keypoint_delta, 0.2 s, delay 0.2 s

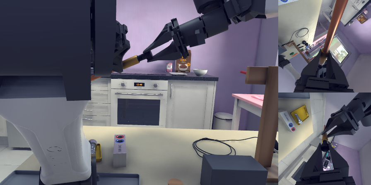R 26 -5 490, -88 39 25, -45 -85 -26, 23. L -56 28 518, 66 40 63, -16 -75 65, 21. Camera 288, 1 19 98, 100 -3 0

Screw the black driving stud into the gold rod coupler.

R497496500489491476512508529 L500500500501508494497493508
